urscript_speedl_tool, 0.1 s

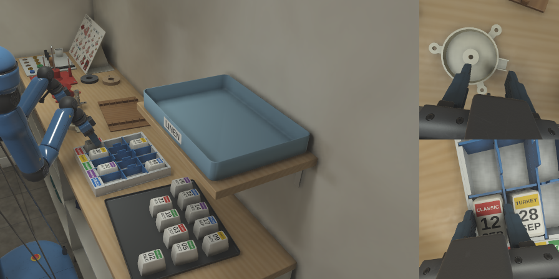R -459 1055 1600, 38 90 21, 50 0 -87, 46. L -634 1030 1824, 34 92 20, 51 0 -86, 55. Base. Camera 1141, 3 54 84, 100 -6 0

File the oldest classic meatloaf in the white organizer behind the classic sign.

speedl(in_tool([-0.024, 0.004, 0.051, 0.00, 0.00, 0.00]), a=5) # right
rq_move(137) # right
speedl(in_tool([0.000, 0.000, 0.000, 0.00, 0.00, 0.00]), a=5) # left
rq_move(106) # left
set_base([0.000, 0.000, 0.00])
